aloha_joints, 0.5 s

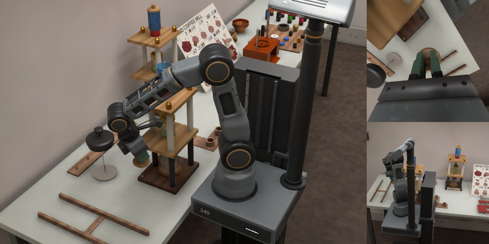R joints 57 6 119 -10 72 -24, 205 -275 1052, -30 16 -94, 47 88 0, 15. Torso joints 524. Base. Camera 1143 478 2006, -70 -44 -57, -51 86 -3
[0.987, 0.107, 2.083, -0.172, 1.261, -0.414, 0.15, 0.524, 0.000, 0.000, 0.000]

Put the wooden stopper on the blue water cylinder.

[0.983, -0.118, 1.952, -0.238, 1.559, -0.740, 0.00, 0.524, 0.000, 0.000, 0.000]
